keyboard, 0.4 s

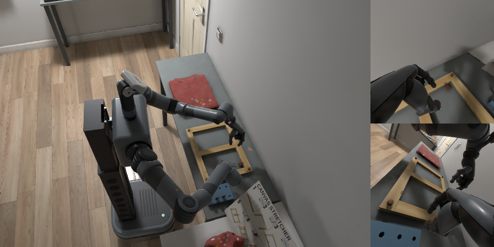R 255 1491 778, 6 100 3, 7 -4 100, 6, tips 17 30 124, 25 63 125, 6 44 75, -13 40 67. L 313 1445 964, -17 86 -47, -96 -26 -13, 18, tips 17 -22 124, 26 -70 125, 6 -44 75, -13 -40 67. Base. Camera 1575, 1 79 61, 100 -2 0

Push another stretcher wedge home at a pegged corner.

R> a55 r1 s74 k1 e4 j2 x1 L> d33 r26 s17 k14 e1 j5
